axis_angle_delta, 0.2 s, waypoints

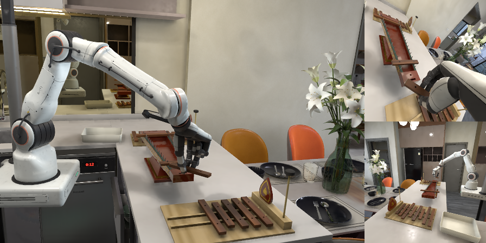R 628 -126 169, 2 1 -100, 64 77 2, 19, tips 21 46 176, 33 87 178, 9 86 177, -14 60 80, -31 59 73. Base. Camera 476 -1143 589, 12 96 -24, 99 -11 5

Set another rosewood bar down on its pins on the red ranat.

position: -0.8 4.4 1.0; rotation: 0.05 0.06 1.00 9.5; gripper: 0.4; thumb: 0.2 2.5 -0.9; index: -0.2 -1.2 -0.4; middle: -0.1 -1.3 -0.5; ring: 0.0 0.0 0.0; little: 0.1 0.0 0.0
